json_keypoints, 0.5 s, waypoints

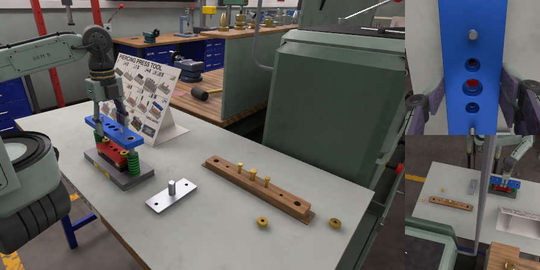R 512 233 145, 0 0 -100, 100 -1 0, 58. Base. Camera 198 -429 485, 65 60 -47, 68 -73 2
{"arm": {"points": [512.1, 232.8, 264.6, 473.5, 233.0, 144.5, 551.1, 232.4, 144.7]}, "base": [0.0, 0.0, 0.000]}

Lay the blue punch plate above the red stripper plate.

{"arm": {"points": [511.7, 232.5, 258.8, 478.0, 232.5, 138.7, 545.9, 232.0, 138.9]}}
